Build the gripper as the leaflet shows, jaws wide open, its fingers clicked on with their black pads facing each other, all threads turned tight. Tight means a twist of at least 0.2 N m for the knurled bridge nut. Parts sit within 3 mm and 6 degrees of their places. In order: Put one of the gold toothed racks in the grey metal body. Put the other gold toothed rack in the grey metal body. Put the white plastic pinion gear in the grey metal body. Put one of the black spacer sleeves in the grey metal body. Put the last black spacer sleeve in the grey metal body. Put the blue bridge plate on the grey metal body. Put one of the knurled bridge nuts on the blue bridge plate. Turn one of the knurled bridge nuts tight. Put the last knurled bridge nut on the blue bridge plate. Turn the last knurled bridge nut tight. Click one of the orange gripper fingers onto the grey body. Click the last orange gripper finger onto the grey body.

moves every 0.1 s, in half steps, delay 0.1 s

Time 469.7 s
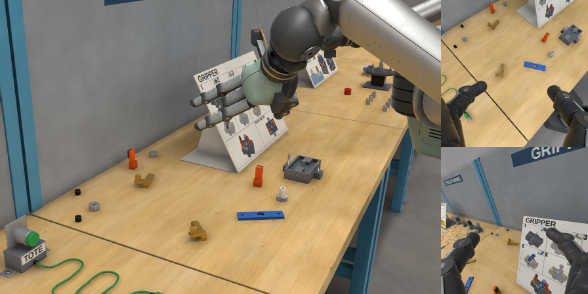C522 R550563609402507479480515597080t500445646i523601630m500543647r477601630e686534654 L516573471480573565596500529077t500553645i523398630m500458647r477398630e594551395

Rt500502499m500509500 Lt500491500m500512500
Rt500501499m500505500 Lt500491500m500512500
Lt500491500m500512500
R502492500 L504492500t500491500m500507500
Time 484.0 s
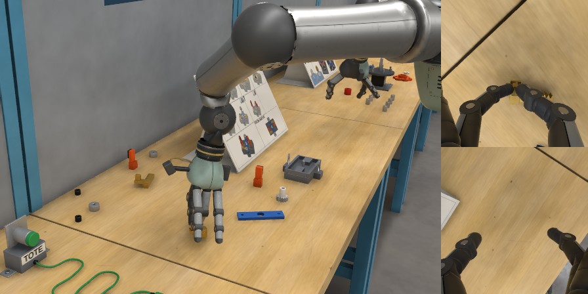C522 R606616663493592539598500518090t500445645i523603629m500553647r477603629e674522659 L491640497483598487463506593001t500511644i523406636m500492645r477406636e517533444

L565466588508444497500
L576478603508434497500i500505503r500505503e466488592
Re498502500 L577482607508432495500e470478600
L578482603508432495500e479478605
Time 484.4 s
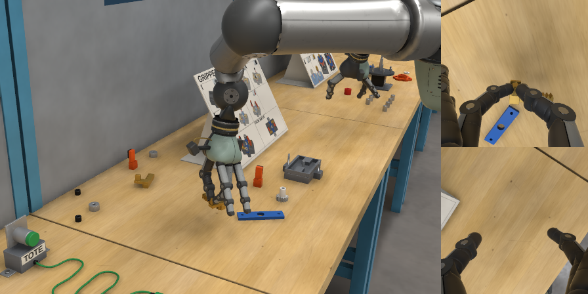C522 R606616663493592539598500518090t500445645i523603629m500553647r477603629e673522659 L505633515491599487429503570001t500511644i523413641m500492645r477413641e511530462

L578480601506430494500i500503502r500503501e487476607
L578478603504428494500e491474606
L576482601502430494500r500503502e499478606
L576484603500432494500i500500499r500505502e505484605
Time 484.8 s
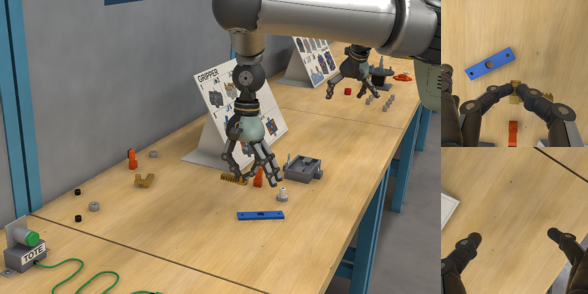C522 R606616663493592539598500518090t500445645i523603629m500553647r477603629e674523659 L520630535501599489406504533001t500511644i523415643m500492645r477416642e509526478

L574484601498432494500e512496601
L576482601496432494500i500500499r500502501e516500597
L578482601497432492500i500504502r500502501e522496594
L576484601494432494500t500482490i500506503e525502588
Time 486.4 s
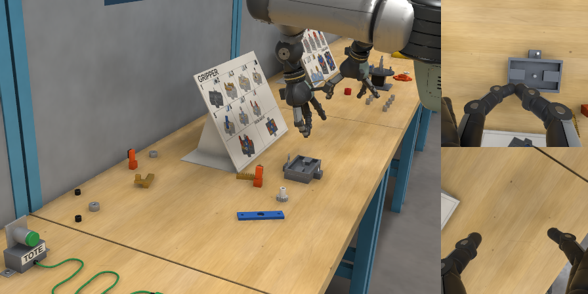C522 R606616663493592539598500518090t500445645i523603629m500553647r477603629e674523658 L567625597530595492455507411000t500509645i523406636m500495647r477409638e527530535

Rt500505500m500496500 L500482498t500500499i500501500m500502498r500496497
Rt500509500m500493500 L498456496t500506500i500494496m500494500r500494496
Rt500511500m500490500 L473446486506518504500t500511500i500489492m500487501r500492494
Rt500509500m500489500 L438456474513546509500t500512500i500489492m500486501r500493494
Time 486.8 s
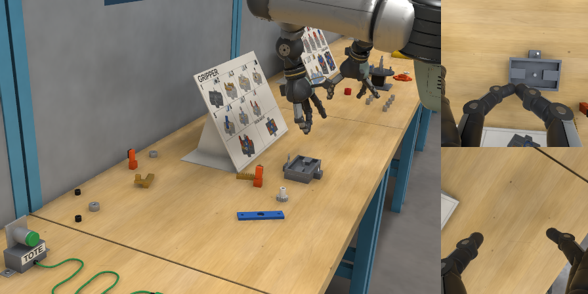C522 R607616663493592538598500518083t500449645i523603629m500550647r477603629e674523658 L567621597530595492455507411000t500510645i523408637m500494646r477405635e527528534

Rt500506500m500488500 L410472464517564511500
Rt500505500m500488500 L402488462515570513500t500504500r500498498
R487500483496502500500t500505500m500488500e478490499 L398496462513572515500r500496497e494456474
R470504464492502499500t500507500m500488500e454478497 L402498464511570515500
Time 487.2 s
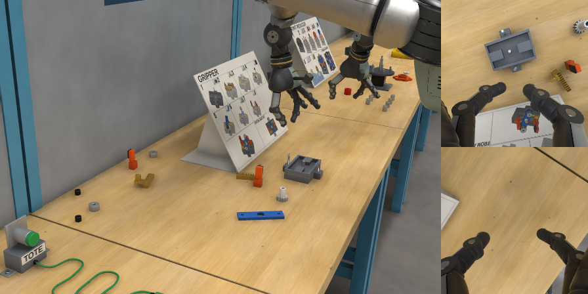C522 R606616662493592538598500518059t500458645i523603629m500534647r477603629e672522658 L547615590517598493418511444023t500521645i523398629m500480647r477400632e523515525

R450506441486504499500t500510500m500488500e422472491 L402498464509572515500m500501499r500498498
R429510417478508497500t500511500m500490500e395472483 L402498462505572514500
R416512403474510496500t500512500m500495500e387486479 L400496462503574516500m500501500
R412514398472510496500t500512500m500496500e395504477 L402498462503572516500e490490471
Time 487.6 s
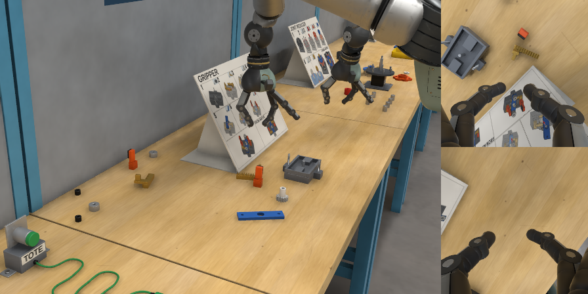C522 R594619648496596526599501514036t500468645i523603629m500522647r477603629e652517655 L525615583503600494400503495022t500521645i523397629m500481646r477397629e522508519

R416516401472510496500t500503499i500499501m500494498r500499501 L406498462499572516500e480514467
R414516398474510496500t500510497i500497503m500482494r500497503 L404498462495572516500e482516471
R414516398474510496500t500503500i500499500m500500501r500499500 L402498464493572516500e484514473
R416514403474510496500t500502500m500501501 L404498464491572517500e488508473
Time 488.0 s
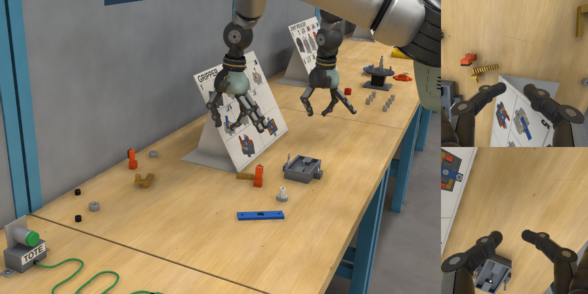C522 R577622629499600510600500507021t500475644i523602630m500514645r477602630e637519651 L506615576491600496409493541022t500521645i523397629m500481647r477397629e519509513

R414514400472510494500t500501501i500502498m500509503r500502498 L404498462489572517500e486516473
R414516400472508494500 L404498464487572517500e484524471
R414516402474508494500 L406498464483570519500e484528471
R418516403474510494500 L406500464481570519500e487524477
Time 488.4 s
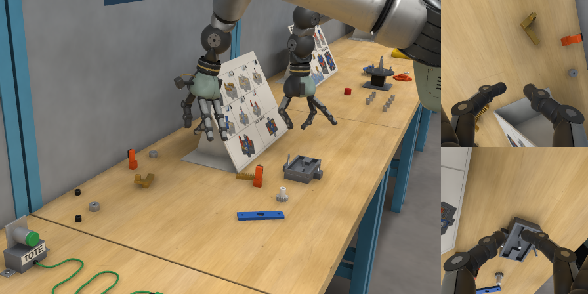C522 R558625608504599489600496500021t500478645i523603629m500517646r477603629e618526641 L484615569477597498444488582022t500521645i523397629m500481647r477397629e515512505

R418516403474510494500 L406498466479570519500e487526477
R422518407476510494500 L408500464477568519500e486536475
R437520426480508497500 L422520469477558517500e487548481
R465524456488504497500 L443548478483542513500e488562493
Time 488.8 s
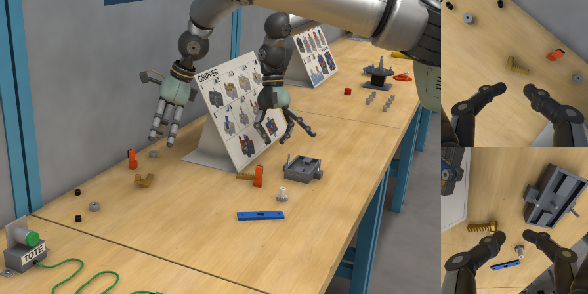C522 R539629586508595471599490494022t500479645i523603629m500519647r477603629e602535625 L462616562463593500494498600022t500521645i523397629m500481647r477397629e512518498

R485518483494502500500 L471558490490524507500e494556504
R498508496 L492550497e497544512
L504530504500502502500
hold
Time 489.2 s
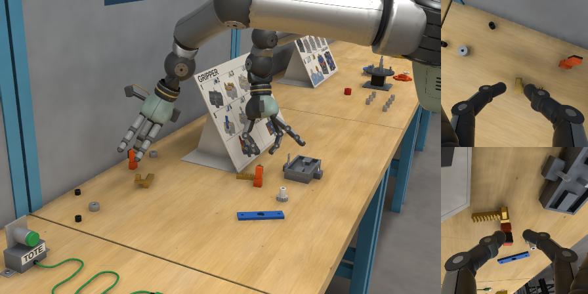C522 R533633580508593465599488493022t500479645i523603629m500519647r477603629e597539618 L453628559458591500514507599022t500521645i523397629m500481647r477397629e511529498

L504500498
hold
hold
L504498500
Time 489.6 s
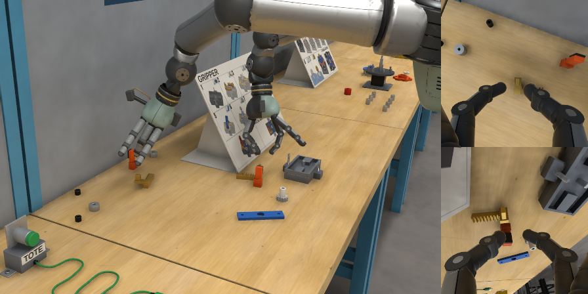C522 R534633580508593465599489493022t500479645i523603629m500519647r477603629e597539618 L453628559457590500514506599022t500521645i523397629m500481647r477397629e511529497

hold
R506498502 L506496502
hold
hold
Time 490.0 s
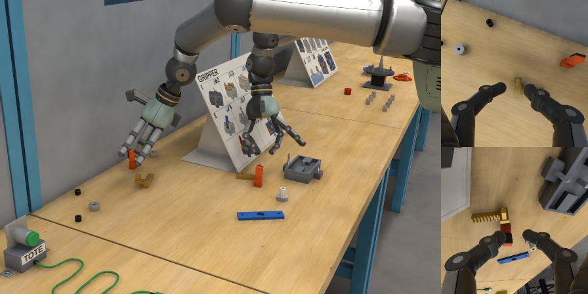C522 R534633580508593465599489493022t500479645i523603629m500519647r477603629e598539619 L454628559457590500514506599022t500521645i523397629m500481647r477397629e511529498

R502500500
R500508502
R496518504500502500500
R494528506500504500500
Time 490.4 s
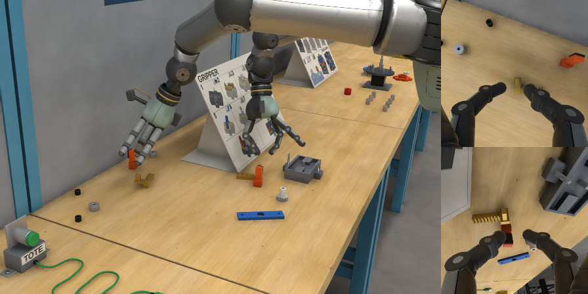C522 R533634581508593465599489493022t500479645i523603629m500519647r477603629e597540618 L454628559457590500514506599022t500521645i523397629m500481647r477397629e511529498

R494536504500504500500
R498536502
R502532500
R504522500
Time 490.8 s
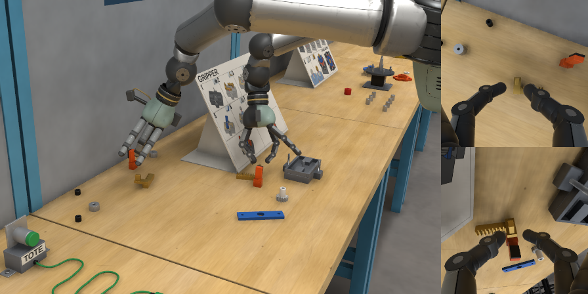C522 R531642581508593465599488491022t500479645i523603629m500519647r477603629e595545614 L454628559457590500514506599022t500521645i523397629m500481647r477397629e511529498

R504516500
R504508500
hold
hold
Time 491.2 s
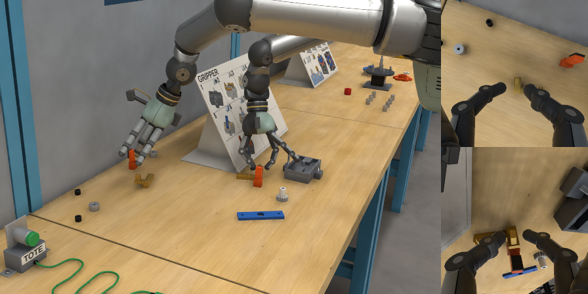C522 R531646582508593465599488491022t500479645i523603629m500519647r477603629e595547613 L454628559457590500514506599022t500521645i523397629m500481647r477397629e511529498

hold
hold
hold
R504496498
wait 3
R506500500500502500500t500503500m500496500
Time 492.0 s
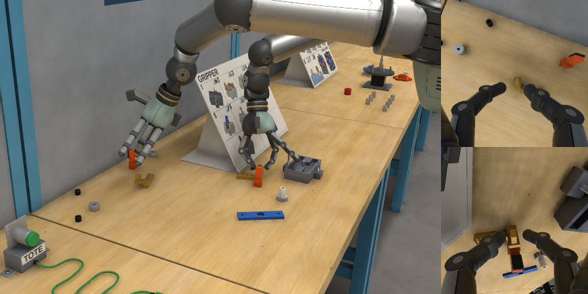C522 R531645581508593465599489491022t500479645i523603629m500519647r477603629e595547613 L454628559457590500514506599022t500521645i523397629m500481647r477397629e511529498

Rt500505500m500495500
Rm500495500
Rt500505500m500495500
Rt500505500m500495500
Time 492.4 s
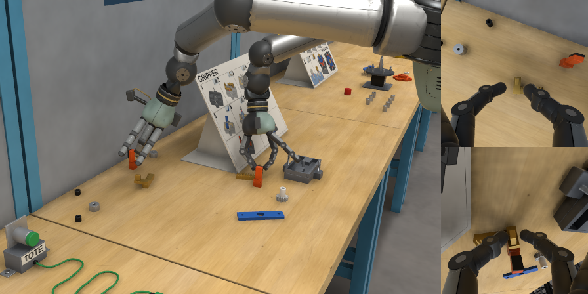C522 R531646581507593465599488490012t500484645i523603629m500514647r477603629e595547614 L454628559457590500514506599022t500521645i523397629m500481647r477397629e511529498

Rm500495500
Rt500505500m500494500
Rt500505500m500494500
Rt500504498i500499501m500492496r500499501
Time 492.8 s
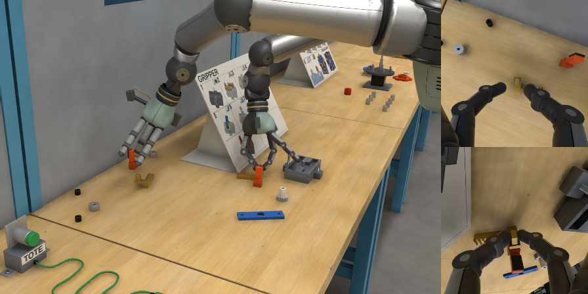C522 R531646581507593465599488490005t500487645i523603629m500510648r477603629e595547614 L454628559457590500514506599022t500521645i523397629m500481647r477397629e511529498

Rt500512494i500495505m500479489r500495505
Rt500520488i500494505m500469479r500494505
Rt500522487i500494505m500467478r500494505
R504492500t500522488i500494505m500467478r500494505
